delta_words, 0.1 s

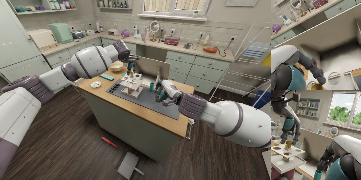R 132 436 442, -36 83 43, 8 -44 90, 20, tips 24 30 133, 25 86 135, 9 55 93. L -32 432 670, 2 100 2, -20 3 -98, 2, tips 2 -43 153, 42 -76 155, 9 -55 87. Base. Head 0 43. Camera 648, 0 68 73, 100 0 0

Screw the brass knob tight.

R right 0t500500500i500500500m500500500 L up 1 tipaway 0 open 13t514510500i486491500m500500499 B500500500
